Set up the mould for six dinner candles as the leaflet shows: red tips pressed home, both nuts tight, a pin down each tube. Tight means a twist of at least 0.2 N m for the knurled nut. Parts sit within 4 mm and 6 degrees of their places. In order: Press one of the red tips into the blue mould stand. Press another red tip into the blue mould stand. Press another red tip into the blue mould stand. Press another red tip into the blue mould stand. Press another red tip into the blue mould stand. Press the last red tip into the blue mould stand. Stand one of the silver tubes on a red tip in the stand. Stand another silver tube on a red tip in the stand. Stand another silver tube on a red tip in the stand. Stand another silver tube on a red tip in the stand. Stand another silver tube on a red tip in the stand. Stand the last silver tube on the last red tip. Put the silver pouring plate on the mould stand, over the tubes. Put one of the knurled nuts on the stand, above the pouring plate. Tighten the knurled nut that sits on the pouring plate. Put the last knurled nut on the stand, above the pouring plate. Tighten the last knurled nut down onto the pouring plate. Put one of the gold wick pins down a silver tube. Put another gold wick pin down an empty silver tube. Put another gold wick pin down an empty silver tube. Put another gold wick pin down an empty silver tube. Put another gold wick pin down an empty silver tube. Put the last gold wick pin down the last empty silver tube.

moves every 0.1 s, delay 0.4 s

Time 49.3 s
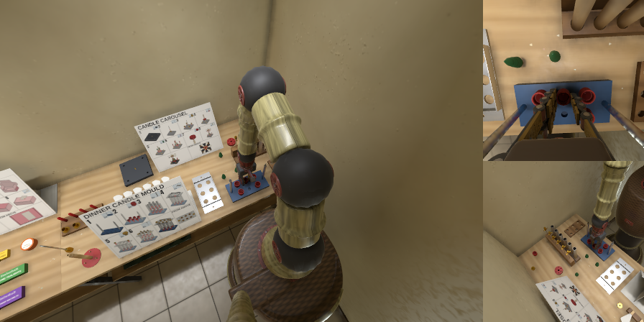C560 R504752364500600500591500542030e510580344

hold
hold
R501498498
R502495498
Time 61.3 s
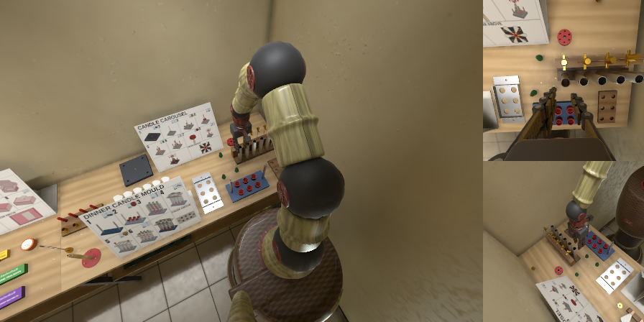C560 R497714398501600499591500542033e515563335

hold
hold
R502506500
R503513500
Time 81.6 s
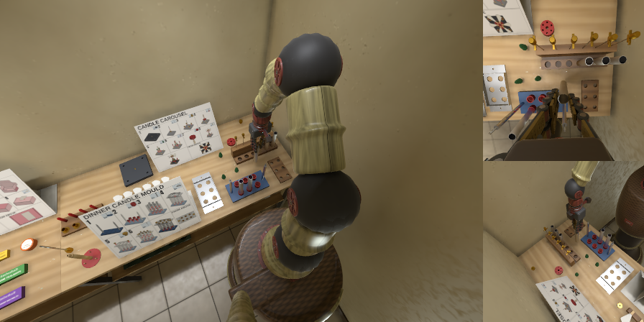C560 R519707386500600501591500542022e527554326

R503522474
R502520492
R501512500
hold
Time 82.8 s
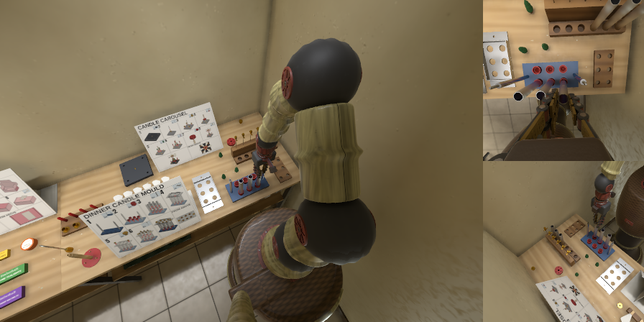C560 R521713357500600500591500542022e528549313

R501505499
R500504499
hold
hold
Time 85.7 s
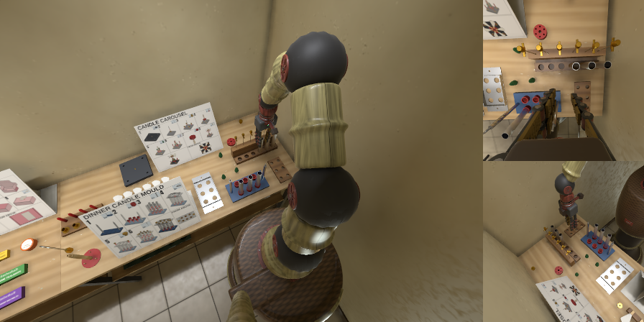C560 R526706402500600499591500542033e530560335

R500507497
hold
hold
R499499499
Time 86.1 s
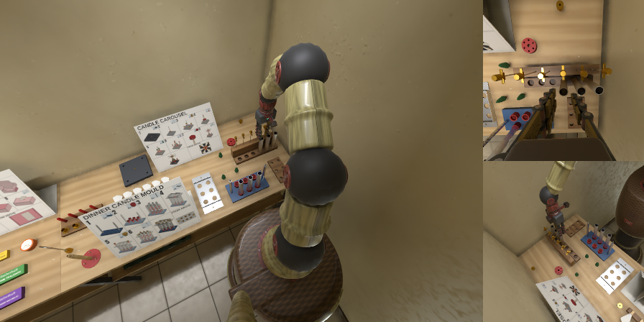C560 R528716414500600499591501542033e531569343

hold
hold
hold
R499498498
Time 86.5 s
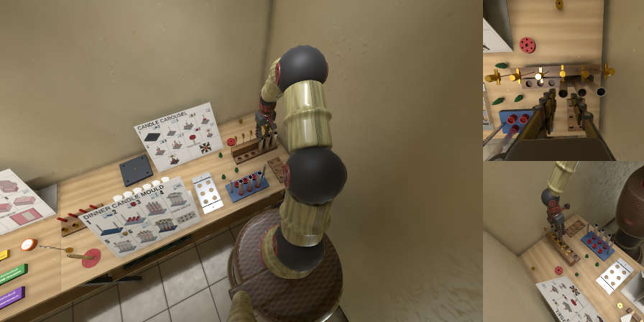C560 R528717415500600500591500542033e531570344

R499498498
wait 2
R499505499
R499511499
R500515498
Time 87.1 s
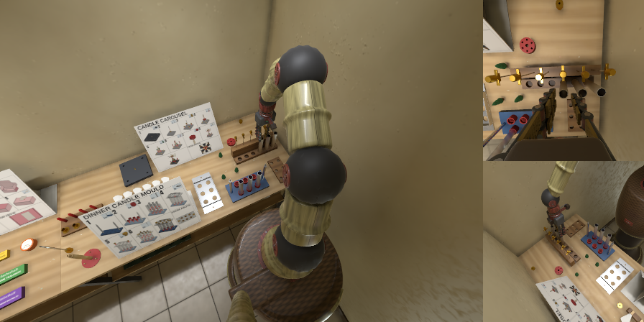C560 R527717414500600500591500542033e531570344

R500513499500500500482
R500508498
hold
hold
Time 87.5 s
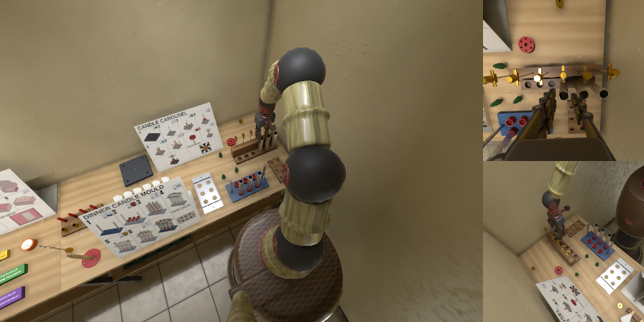C560 R527721415500600500591500542033e530571345

hold
hold
hold
hold
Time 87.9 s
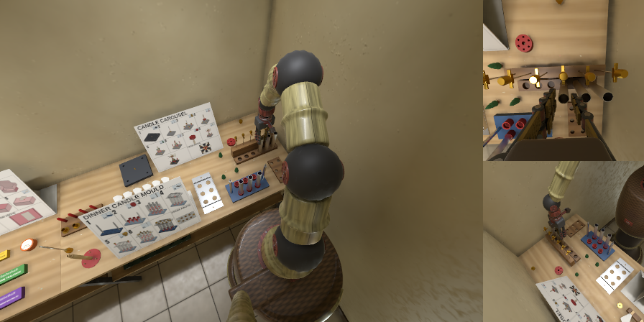C560 R527724414500600500591500542033e530574347

R499491499
R499481498
R499468497501500500490
R496461492500501500500
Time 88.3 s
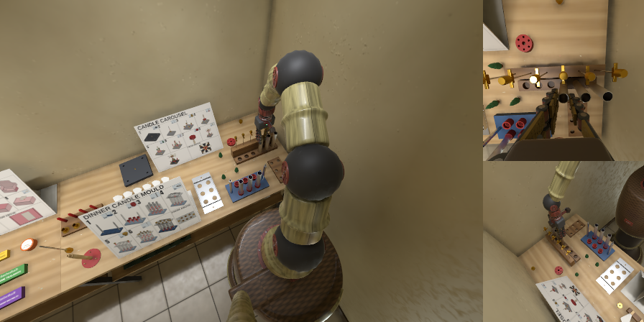C560 R527724414500600500591500542023e530574347

R485469474500503500500
R473483455499504500500
R466492444499505500500
R465493444499506500500
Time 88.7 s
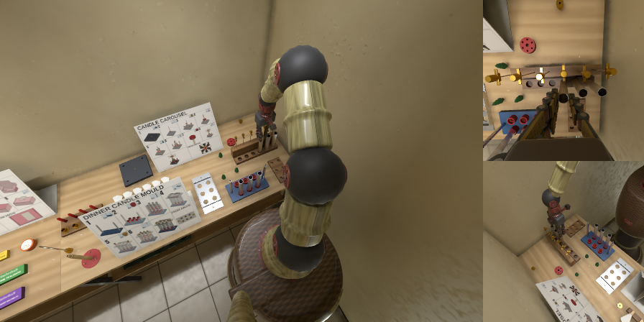C560 R527713413500600501591500542023e530566341

R466496443499506501500
R467497444499506501500
R468499443499506501500
R468500444499505501500
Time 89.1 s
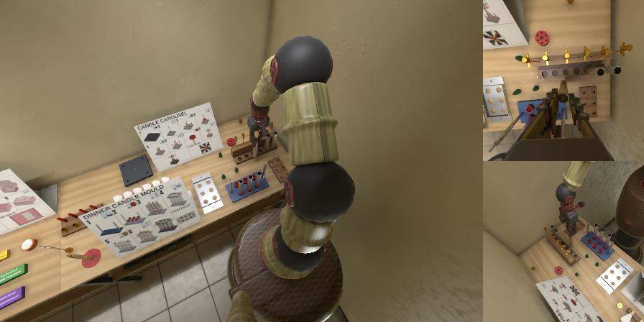C560 R514708393501600501594499535022e524556329

R469502447499505501500
R472504453499505501500
R483510469
R493512488499501501500
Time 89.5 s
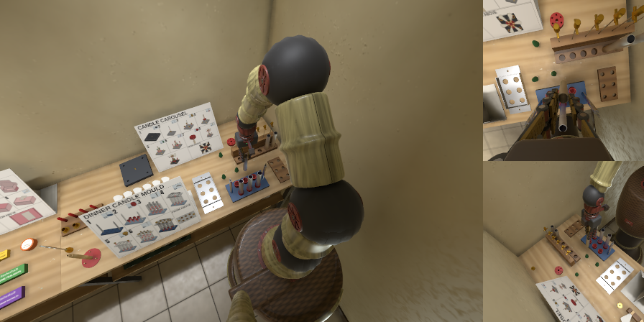C560 R500708370501600501596499527022e518550316

R500509498
hold
R501499499
hold
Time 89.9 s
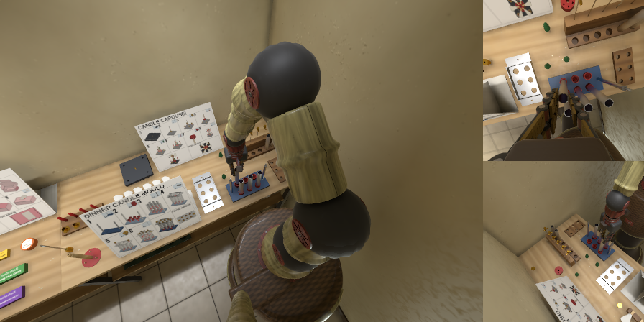C560 R492712358500600501597499523022e513550313

hold
hold
R502498501
R503498501
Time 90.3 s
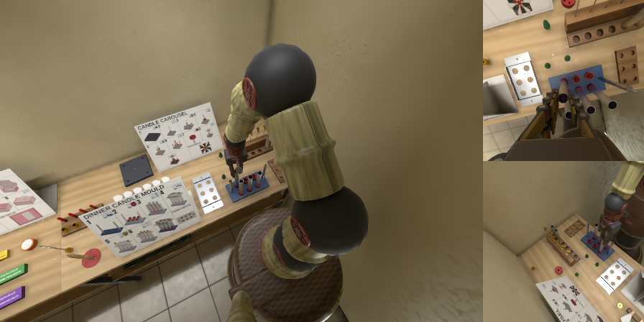C560 R492713357500600500597500522022e513551312

hold
hold
hold
R501502499
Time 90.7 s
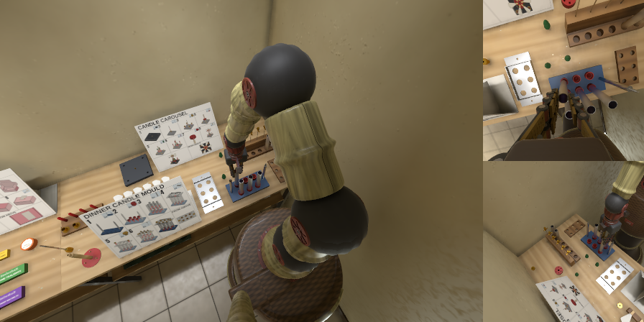C560 R492713358500600500597500522022e513551313

R501505499
R502507499
R501506500
R501506499
R501504499
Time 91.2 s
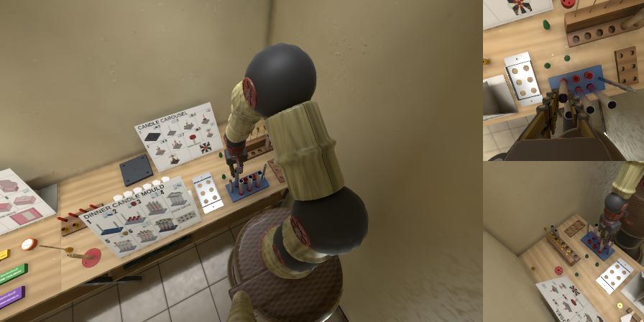C560 R492713358500600500597500522022e513551313

hold
hold
R501498499
hold
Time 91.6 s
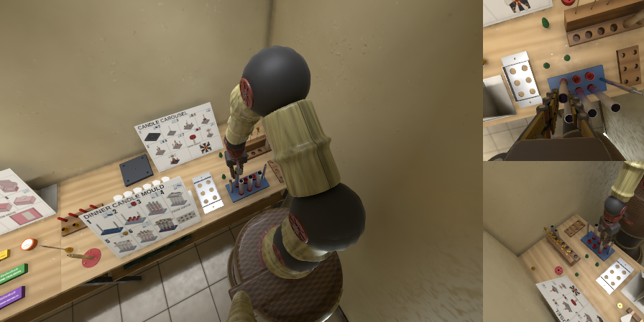C560 R492717357500600500597500522022e512553315

hold
hold
R501499499500500500515
R501499499500500500510
hold
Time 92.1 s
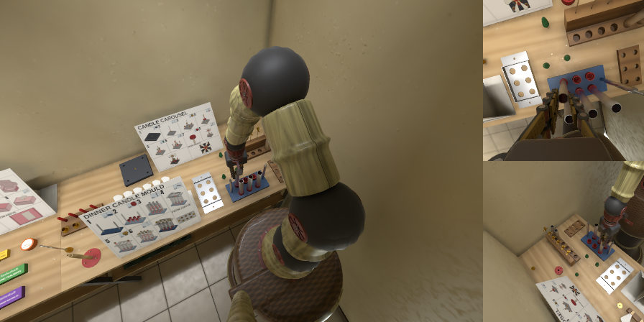C560 R492717357500600500597500522022e511554315

hold
hold
hold
R502496500
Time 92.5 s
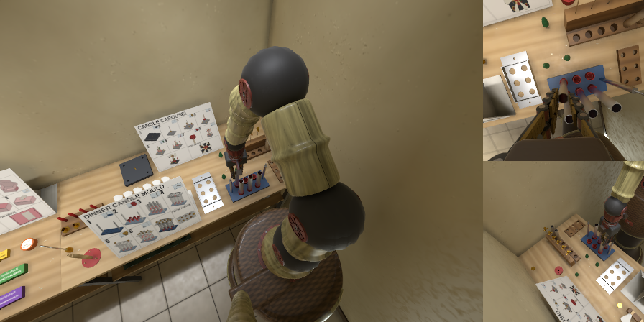C560 R492717357501600501597499522023e511554316

R502490500
R503482502
R507474507500499501500
R515474518
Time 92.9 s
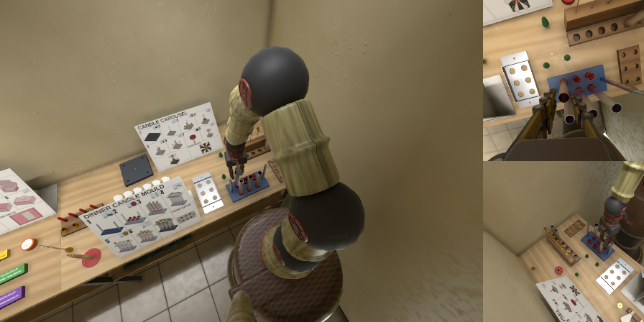C560 R492717357500600500597499522033e511554316

R526486534500497500500
R534498546499496499500
R538503551499495499500
R538502552500495499500
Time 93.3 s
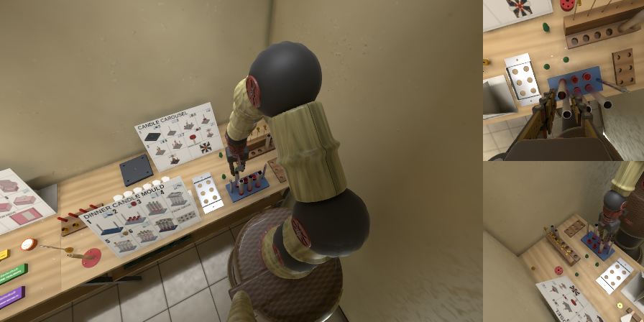C560 R494709360500600501597500523033e514550312

R538501550501495499500
R538501548502495499500
R537501548502495499500
R537502550501495499500
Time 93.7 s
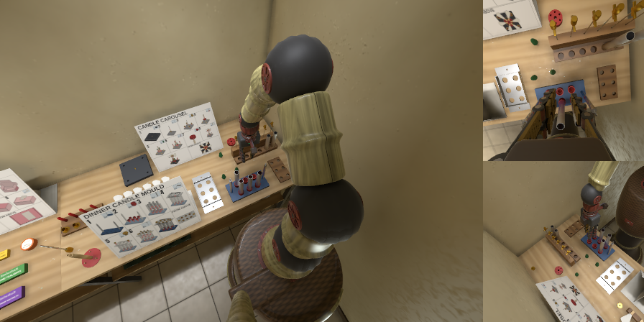C560 R508708378499600499596501529033e521552320

R537502550501495499500
R534504547501496499500
R529509539501497499500
R520513527501497500500
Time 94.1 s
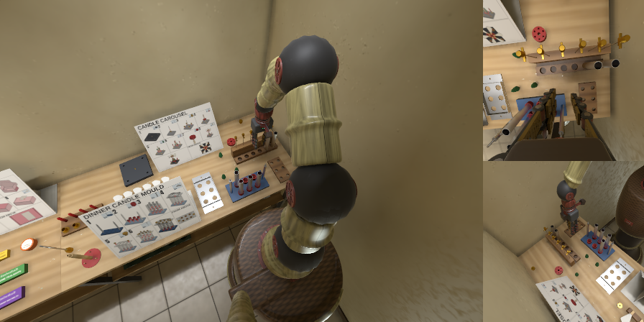C560 R525709402499600499593501537033e530560335

R509515513
R502513502
hold
R499500498501500499500
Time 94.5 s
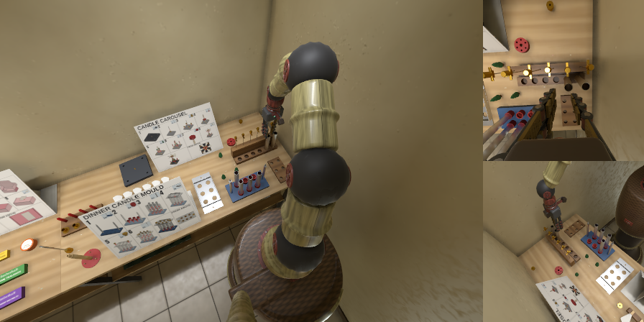C560 R536713417499600499591501541033e535567342

hold
hold
hold
hold
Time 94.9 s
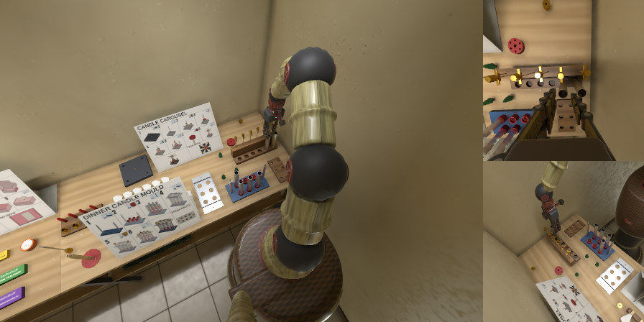C560 R538717419500600500591500542033e536572346

R498498498
hold
hold
hold
R500505498
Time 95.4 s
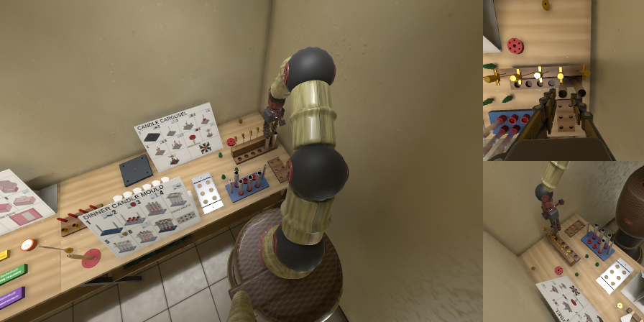C560 R538717419500600500591500542033e536572346

R500512498
R499515498
R499512500501500500482
R499507499
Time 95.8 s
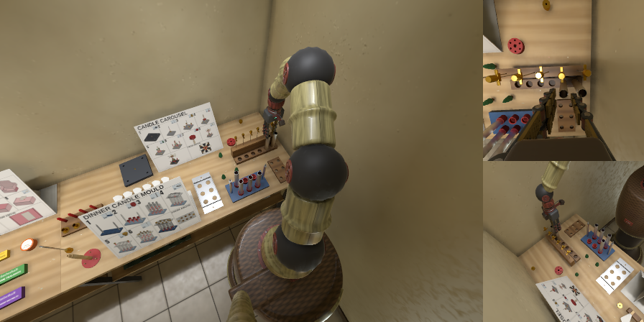C560 R538717419500600500591500542033e536572347

hold
R500499498500500500500
hold
hold
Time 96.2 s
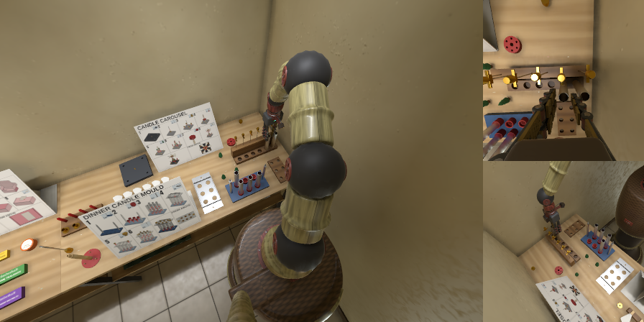C560 R537724419500600500591500542033e536576349

hold
hold
R499491498
R499482498
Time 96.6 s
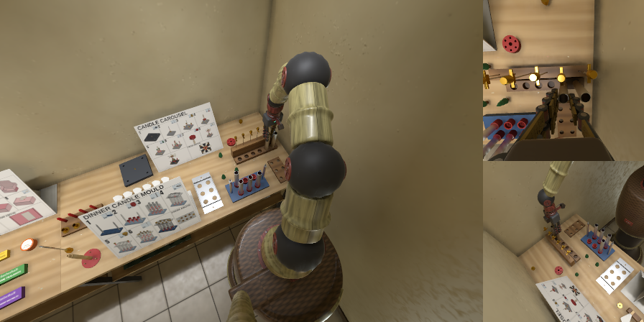C560 R538724419500600500591500542023e536576349

R499468498
R497461493
R486468476
R474482456
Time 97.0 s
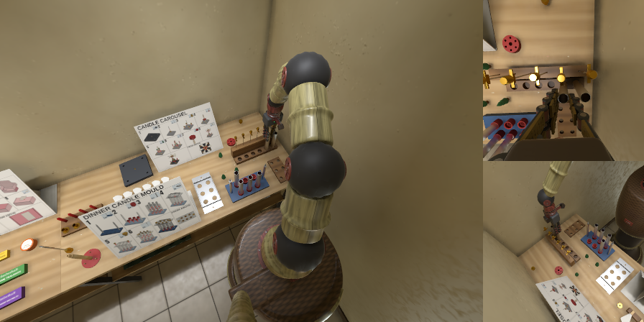C560 R537723419500600500591500542022e536576349

R468491445
R467492444
R468495444
R468497444
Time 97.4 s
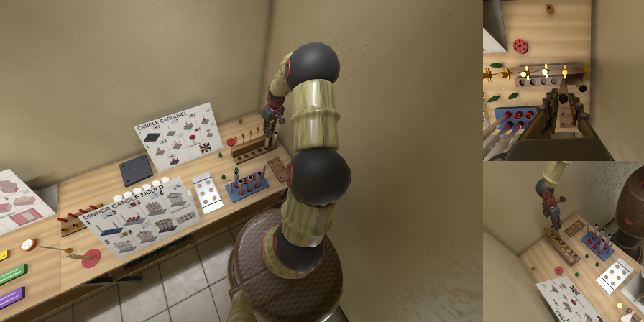C560 R535711415500600500591500542022e535566341

R468500444
R468501445
R470503447
R474504453
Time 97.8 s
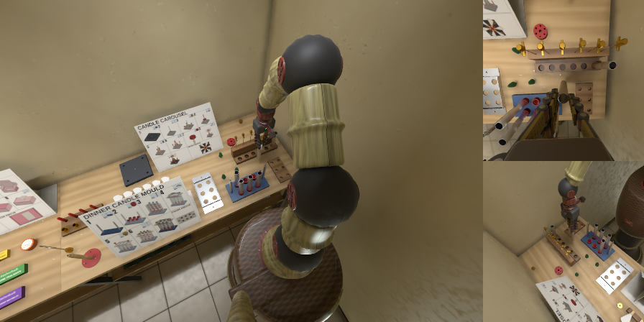C560 R522708393501600501591499542022e528556328

R484509470
R493512488
R500509498
R501503501
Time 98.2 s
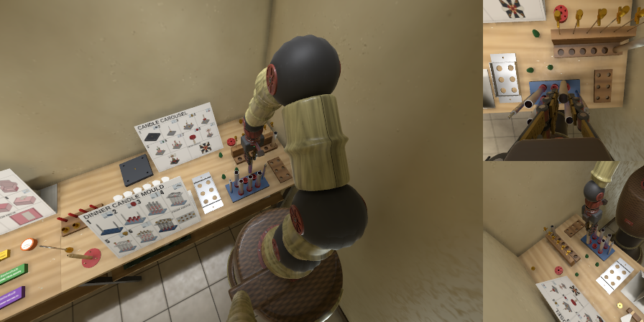C560 R509709370501600501591499542022e522550316

hold
hold
hold
hold
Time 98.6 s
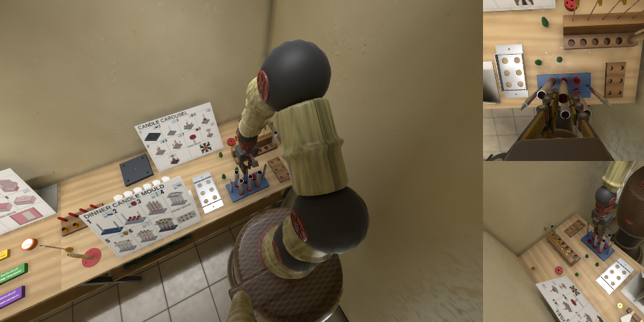C560 R504713363500600500591500542022e519552316

hold
R502499501
hold
R502498499
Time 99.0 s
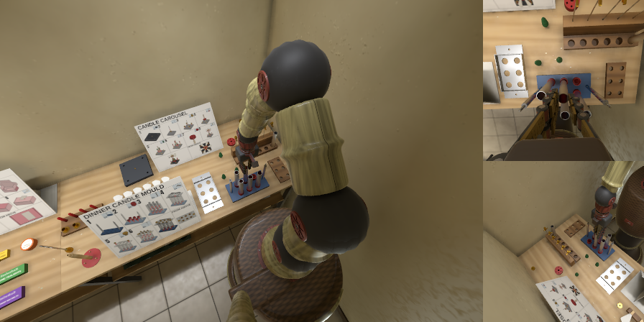C560 R504713363500600500591500542022e519551316

hold
hold
R500501499
R500504500
